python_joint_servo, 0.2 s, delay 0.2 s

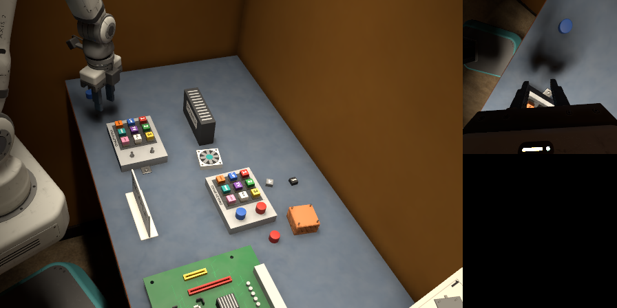R joints -24 25 131 -1 25 -86, 415 157 68, 0 -1 -100, 93 36 -1, 39. Torso joints 495. Camera -57 -707 880, 54 45 -71, 73 -68 12
arm.servo_j([-0.422, 0.434, 2.280, -0.020, 0.435, -1.504])
arm.gripper.move(0.039)
torso.move(0.495)

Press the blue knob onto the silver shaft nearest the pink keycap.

arm.servo_j([-0.579, 0.552, 2.110, -0.007, 0.490, -0.796])
